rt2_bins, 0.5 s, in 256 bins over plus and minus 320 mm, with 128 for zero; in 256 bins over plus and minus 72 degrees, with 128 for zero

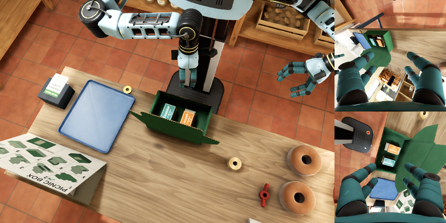R 358 24 1202, 17 6 -98, 92 35 18, 58, tips 18 -37 131, 19 37 131, -19 38 131, -19 -37 131. L 247 377 1161, 35 -57 -74, 25 82 -51, 67, tips 19 42 131, 19 -42 131, -19 -42 131, -19 42 131. Base. Camera 762 126 1960, -31 -15 -94, -35 94 -3

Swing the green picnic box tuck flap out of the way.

0 167 117 129 133 116 100 143 128 129 128 128 127 128 128 127 128 128 128 128 128 128 128 128 128 128 100 128 128 128 128 128 128 128 128 128 128 128 128 128 128 128
